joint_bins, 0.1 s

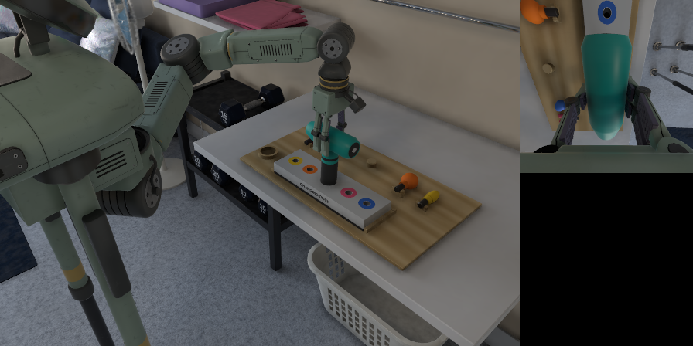R joints -35 111 78 98 68 98 29, 691 -147 165, 0 1 -100, -100 10 0, 50. Torso joints 617. Base. Camera -52 -693 738, 55 60 -59, 71 -70 -5

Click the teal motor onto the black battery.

128 128 128 128 128 128 128 139 128 128 128 128
